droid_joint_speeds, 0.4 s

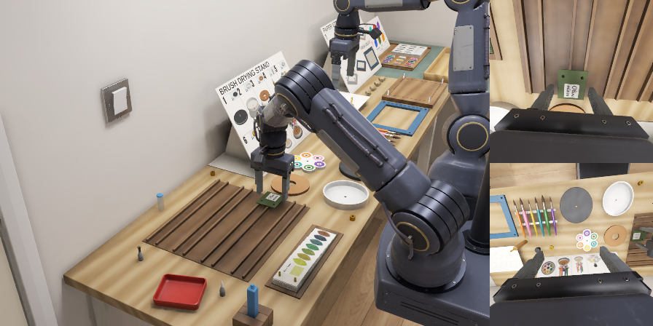R joints -15 13 -25 85 -15 81 -7, 441 -335 270, 0 0 -100, 0 100 0, 110. L joints -17 57 13 82 -36 56 -41, 504 -9 32, 0 0 -100, 100 0 0, 67. Torso joints 481. Camera -48 1055 790, 45 -75 -48, -86 -51 -2

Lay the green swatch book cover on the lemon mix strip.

[0.00, 0.00, 0.00, 0.00, 0.00, 0.00, 0.00, 0.00, 0.00, 0.03, -0.01, 0.01, -0.01, -0.03, 0.01, 0.39, 0.000]
